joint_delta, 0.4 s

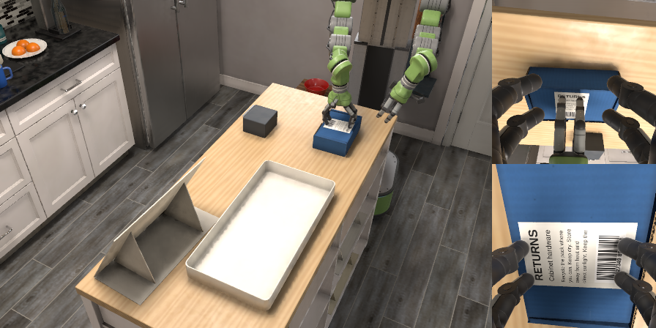R joints -10 26 48 33 137 134 -122, 626 -74 965, 2 12 -99, -11 -99 -12, 81, tips 18 -49 146, 18 49 146, -18 49 146, -18 -49 147. L joints 0 40 45 27 143 149 -56, 647 101 1063, -4 -37 -93, 100 -9 0, 60, tips 19 38 147, 18 -38 147, -18 -38 147, -18 37 147. Torso joints 731. Base. Camera 2332 128 2133, -72 -26 -64, -34 94 -1

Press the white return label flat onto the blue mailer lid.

R507490566479461565454507t500494500i500506500m500506501r500495499 L503490531488482523482526t500515500i500485500m500485500r500516500 B500500500
